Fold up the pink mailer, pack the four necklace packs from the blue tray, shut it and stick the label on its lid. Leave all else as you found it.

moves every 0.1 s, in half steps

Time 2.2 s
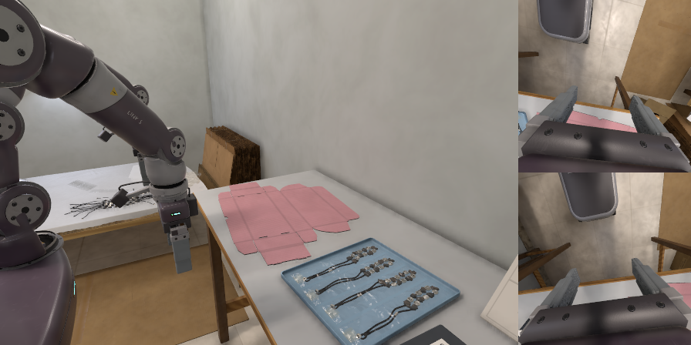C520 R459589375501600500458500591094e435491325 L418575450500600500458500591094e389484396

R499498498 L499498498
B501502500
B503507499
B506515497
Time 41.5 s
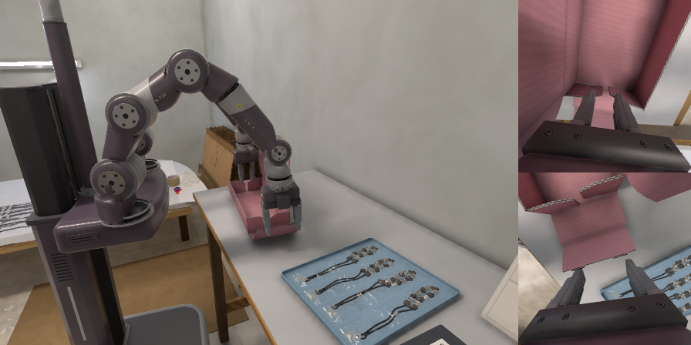C520 R515606427506600501599494516074e460500423 L486611533501600501404501471034e437503522

R486456552504502493504
R487466555505506491500
R486472558505508491500
R481482561504510493500
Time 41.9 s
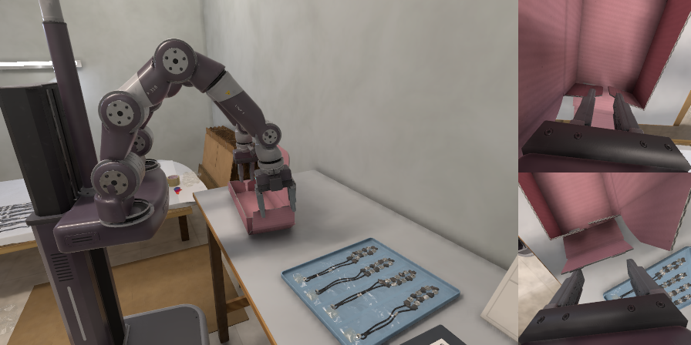C520 R513598438513599503598487512078e453494427 L486611533501600501404501471034e437503522

R480490561504512493504
R482500557504512493500
R484508554504510493500
R483518549506512491500
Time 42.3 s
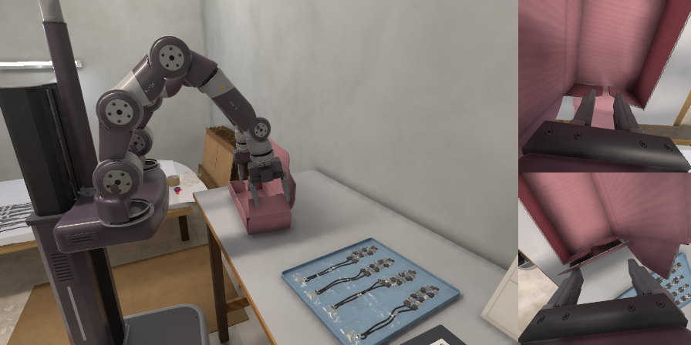C520 R509597450518598504598481504081e449493431 L486611533501600501404501471034e437503522

R482526543506516491507
R484530535505518495500
R488532528506518500500
R488534520509522498500
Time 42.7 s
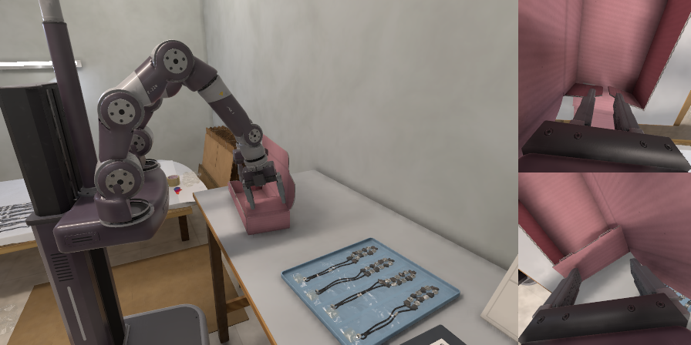C520 R506603457522597506597478491088e449495435 L486611533501600501404501472034e437503522

R487538511510526494500
R492536498510528494500
R499536489509528496500
R503536488502526499500
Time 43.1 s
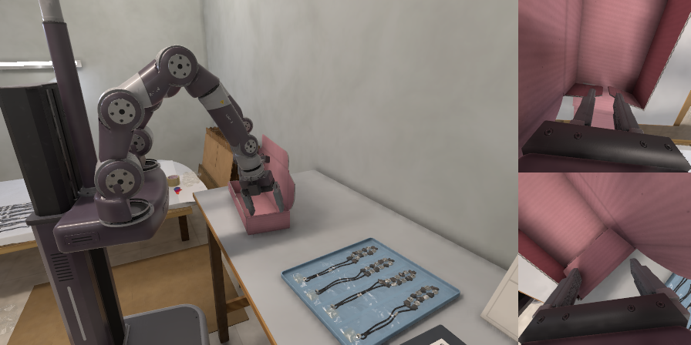C520 R506609457527596508593477471088e451498436 L486611533501600501404501472034e437503522

R505538491498520501500
R505540495493512504500
R507538498490502506500
R511528499486484505500
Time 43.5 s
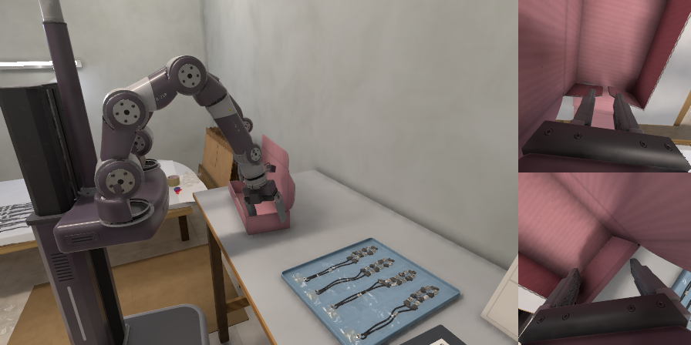C520 R507616456524597503590479462089e455503439 L486611533501600501404501472034e437503522

R512520493484468504500
R511516489485464502500
R508516486488466499500
R505516489488470497500
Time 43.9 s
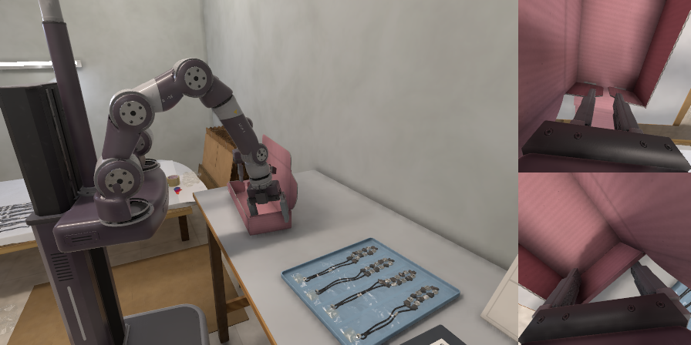C520 R509617456521598501596480480089e459505439 L486611533501600501404501471034e437503522

R505516491488472497500
hold
hold
R501512498
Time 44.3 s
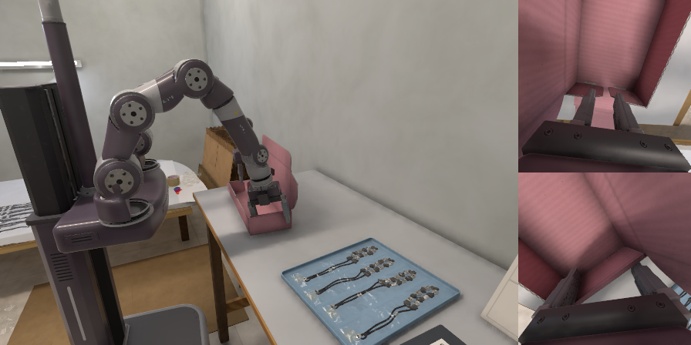C520 R510618455521598500597479488090e459505439 L486611533501600501404501471034e437503522

hold
R498510499494488498500 L495512503
R495502505497482503500 L490494506
R489492511498474506500 L483476518499502502524
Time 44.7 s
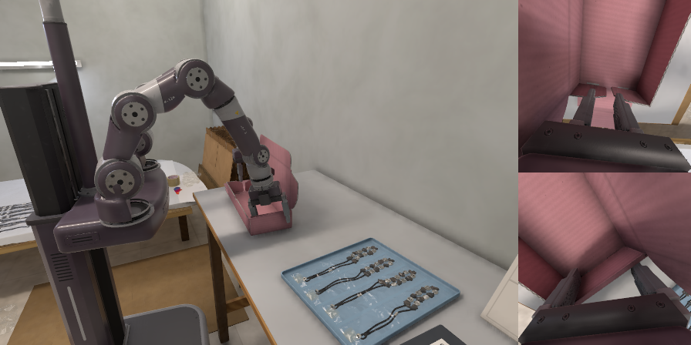C520 R510618455519598502598481492089e459505439 L485610534500600501404500472035e437503522

R481480516498472508500 L474470559500506500500
R481474516500476508500 L461480599498508499500
R485484510 L463514616498508499500
R491498504499488502500 L472550621500508500500
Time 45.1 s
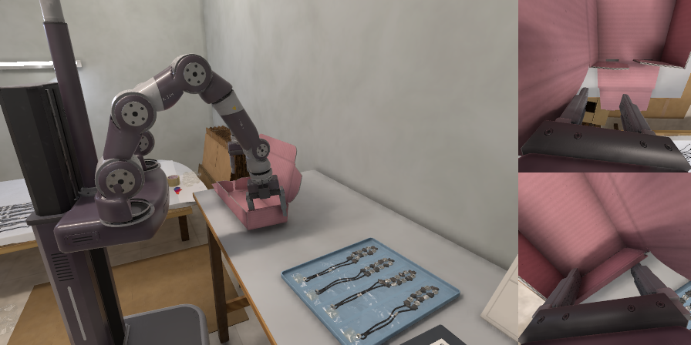C520 R507614458515599503599485502089e457502439 L478609553500600499403500477058e432501531

R498502501 L476570620502506501500
L477568610502506501500
L481544570
L490518528
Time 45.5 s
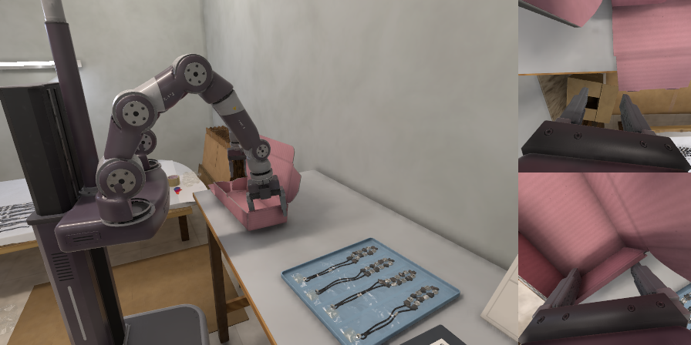C520 R507614458514599504599486505089e457502439 L475620572500600499402500481058e435511544

hold
hold
hold
hold
R496504501500504500500
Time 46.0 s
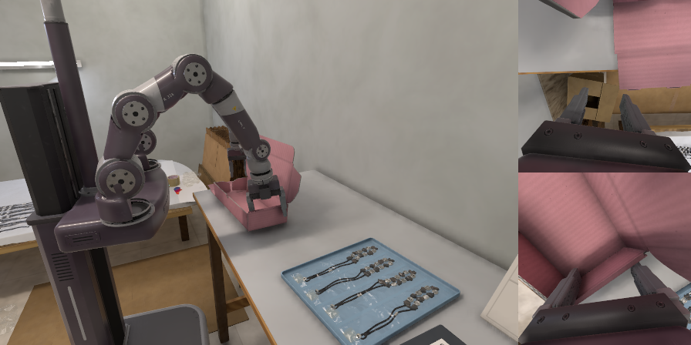C520 R507614458514599504599486505089e458502439 L475620572500600500402500481058e435511545

R494508498504508501500
R494512498506510500500
R494510498504512499500
R492502498504516501500
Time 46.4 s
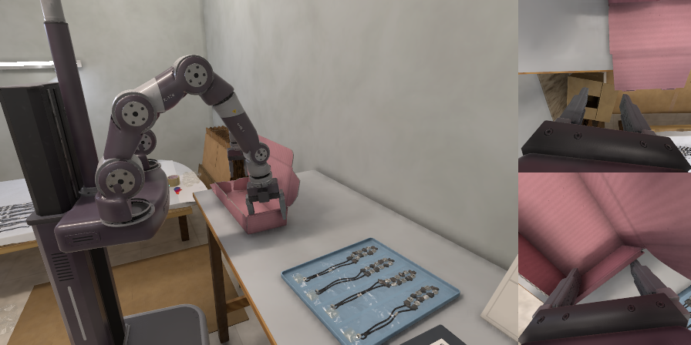C520 R507616457514599506599486497088e458503438 L475620572500600500402500481058e435512545

R492488500504516501500
R493460502
R497436503500498500500
R497452503498494499500
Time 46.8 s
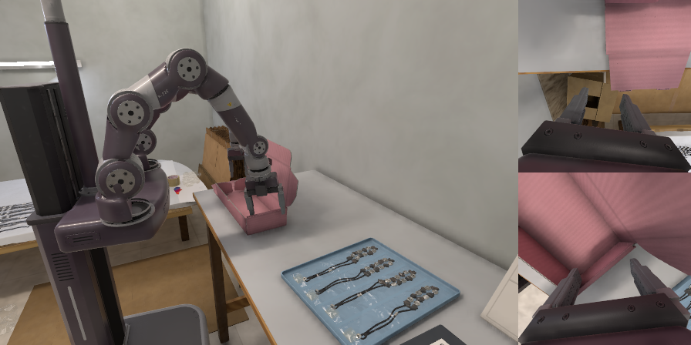C520 R506608457514599507599486491088e454498436 L475620572500600500402500481058e435512545

hold
L498502501
hold
R498500501 B500500501
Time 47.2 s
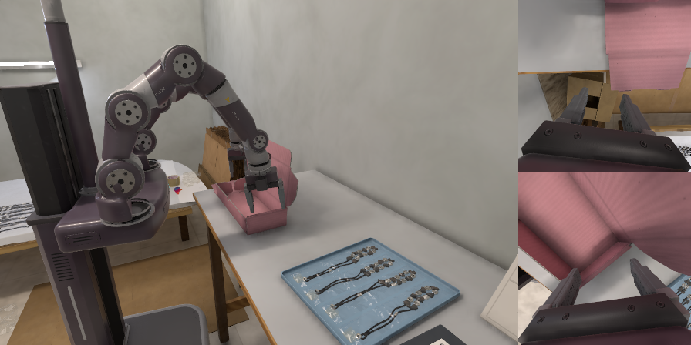C520 R506606457514599507599486492088e453497436 L475620572500600500402500481058e435512545

B496495511
B491487529
B486480544
B485478548
